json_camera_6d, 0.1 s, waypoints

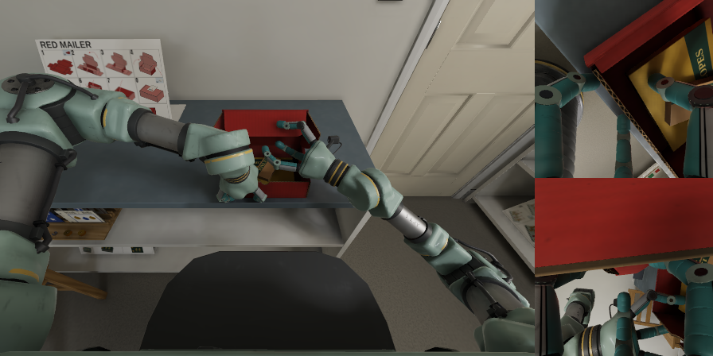R 23 -94 512, -80 -50 32, -30 80 52, 62, tips 0 -40 147, 33 19 147, -33 19 146. L -64 34 560, 1 33 94, 0 -94 33, 60, tips 0 39 147, 33 -19 146, -33 -19 146. Base. Head 0 49. Camera 1271, 0 -66 -75
{"right": {"position": [0.023, -0.094, 0.512], "rotation": [0.516, -0.320, 0.794, -0.296, 0.803, 0.516], "gripper": 0.062, "thumb": [0.000, -0.040, 0.147], "index": [0.033, 0.019, 0.147], "middle": [-0.033, 0.019, 0.146]}, "left": {"position": [-0.064, 0.034, 0.560], "rotation": [-1.000, 0.000, 0.010, 0.004, -0.945, 0.328], "gripper": 0.060, "thumb": [0.000, 0.039, 0.147], "index": [0.033, -0.019, 0.146], "middle": [-0.033, -0.019, 0.146]}, "base": [0.000, 0.000, 0.000], "head": [0.001, 0.849]}

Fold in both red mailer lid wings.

{"right": {"position": [0.042, -0.074, 0.489], "rotation": [0.513, -0.288, 0.808, -0.293, 0.826, 0.481], "gripper": 0.056, "thumb": [0.000, -0.032, 0.145], "index": [0.033, 0.019, 0.147], "middle": [-0.033, 0.019, 0.146]}, "left": {"position": [-0.066, 0.041, 0.567], "rotation": [-1.000, -0.004, 0.004, 0.005, -0.930, 0.368], "gripper": 0.057, "thumb": [0.000, 0.033, 0.147], "index": [0.032, -0.019, 0.146], "middle": [-0.033, -0.019, 0.146]}, "base": [0.000, 0.000, 0.000], "head": [0.005, 0.846]}
